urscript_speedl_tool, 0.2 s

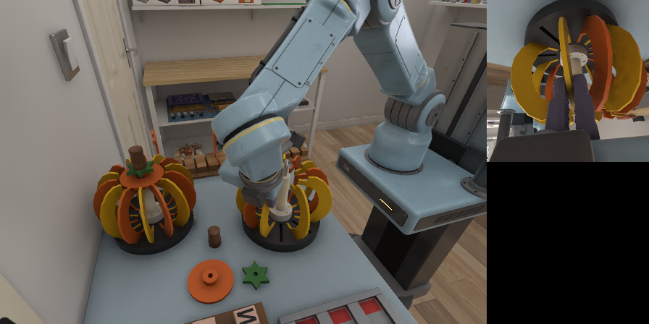R 49 331 361, 20 92 34, -86 0 51, 6. Camera 1311, 0 56 83, 100 -1 0

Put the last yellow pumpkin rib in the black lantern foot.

speedl(in_tool([-0.001, -0.007, 0.002, 0.00, 0.00, 0.00]), a=5)
rq_move(198)
